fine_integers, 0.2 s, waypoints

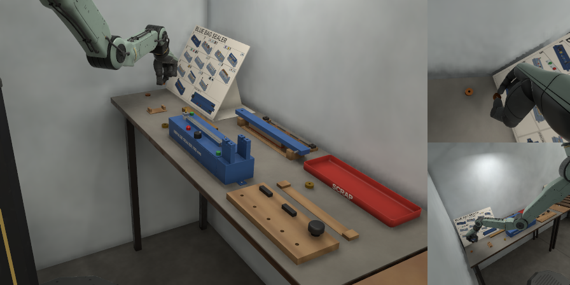R 641 460 57, 0 1 -100, 76 65 1, 5, tips 23 38 129, 24 71 131, 8 54 76, -13 52 68. Base. Camera -225 -1154 671, 51 74 -43, 83 -56 2
64101,45976,5680,-13197,-28478,-111,545,2283,3778,12878,2401,7102,13147,791,5364,7601,-1339,5190,6750,0,0,0

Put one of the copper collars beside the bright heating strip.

62672,42109,6680,-13331,-28474,-20,0,2348,4361,12635,2503,6521,12886,789,5364,7586,-1337,5195,6737,-4,1,0
